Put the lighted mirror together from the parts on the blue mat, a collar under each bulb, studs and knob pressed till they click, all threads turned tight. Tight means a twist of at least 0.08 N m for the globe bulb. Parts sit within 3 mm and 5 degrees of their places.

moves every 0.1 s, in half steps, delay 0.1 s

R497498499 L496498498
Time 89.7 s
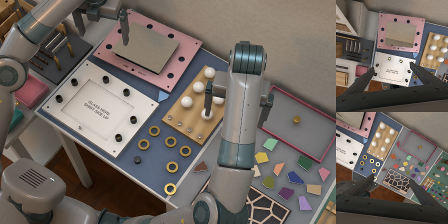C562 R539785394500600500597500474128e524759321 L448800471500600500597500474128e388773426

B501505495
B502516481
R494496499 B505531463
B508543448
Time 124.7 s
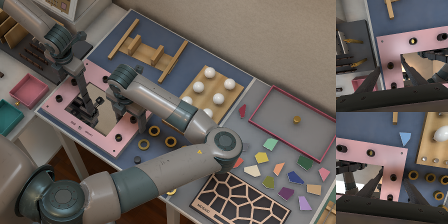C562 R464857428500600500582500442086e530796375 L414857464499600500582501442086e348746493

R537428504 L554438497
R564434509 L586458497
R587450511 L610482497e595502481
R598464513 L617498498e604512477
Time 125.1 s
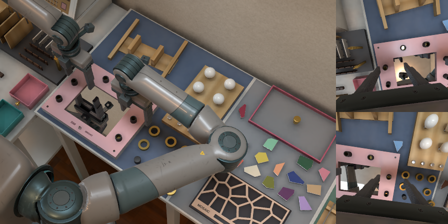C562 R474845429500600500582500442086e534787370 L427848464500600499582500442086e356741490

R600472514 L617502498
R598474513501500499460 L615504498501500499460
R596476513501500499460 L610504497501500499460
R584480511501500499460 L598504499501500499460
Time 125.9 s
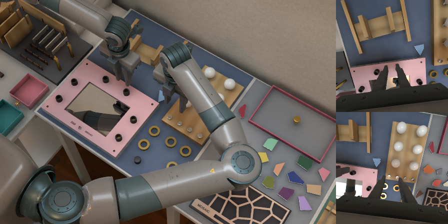C562 R502838433499600500582501442046e539783358 L459849463499600500582501442028e382748482

hold
hold
hold
hold
L497498500
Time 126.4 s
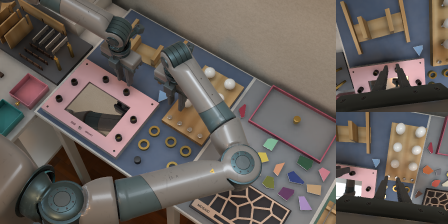C562 R502838433500600500582500442029e539783357 L459849463499600500582501442028e383749482

hold
hold
hold
hold
L497498500
L496498502
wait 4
B499494500
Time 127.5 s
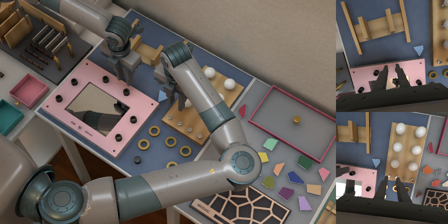C562 R502838433500600500582500442029e539783357 L459849464499600500582501442028e383749482

B497483500
R500498497 B495468500
B494456500
B492447500
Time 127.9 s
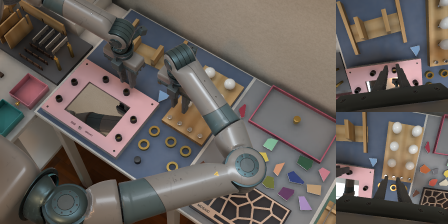C562 R506838429501600500582500442029e544783353 L463849460500600500582500442028e388749478

B491442499
B491441499
B492445500
B493452500
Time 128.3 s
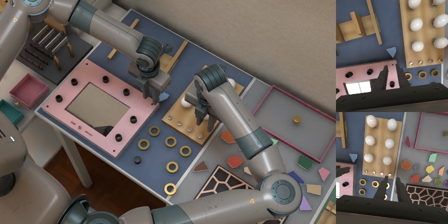C562 R527838413500600500582500442029e563783337 L484849443499600500582501442028e408749462

B494461500
B496474500
B498488500
hold
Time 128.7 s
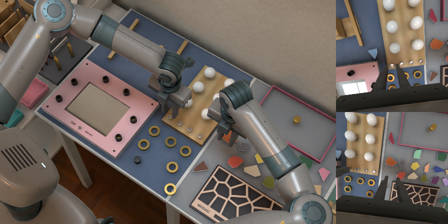C562 R541838401500600501582501442029e577783326 L498849431499600500582501442028e421749450

hold
hold
hold
L503498494
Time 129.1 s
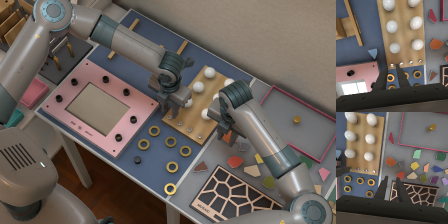C562 R540838402500600500582500442029e577783326 L497849432500600500582500442028e421749450

hold
hold
hold
L492500500
